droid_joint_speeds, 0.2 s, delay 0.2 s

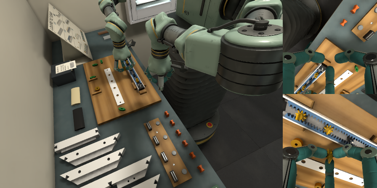R joints 83 28 -98 113 110 -99 30, 431 -93 825, 1 0 -100, 7 100 0, 13, tips 0 -15 132, 13 7 133, -13 7 133. L joints 103 41 -108 135 117 -91 7, 349 162 904, 0 0 -100, 39 92 0, 22, tips 0 19 133, 17 -10 133, -17 -10 132. Torso joints 325. Base. Camera 558 547 1368, -20 -61 -77, -91 40 -8

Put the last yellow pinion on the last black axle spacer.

[0.00, -0.08, -0.05, 0.05, -0.04, 0.04, 0.24, 1.00, 0.000, 0.000, 0.000, 0.000, 0.000, 0.000, 0.000, 0.000, 0.000, 0.00, 0.00, 0.00, 0.00, 0.00, 0.00, 0.00, 0.84, 0.000, 0.000, 0.000, 0.000, 0.000, 0.000, 0.000, 0.000, 0.000, 0.000, 0.000, 0.000, 0.00]
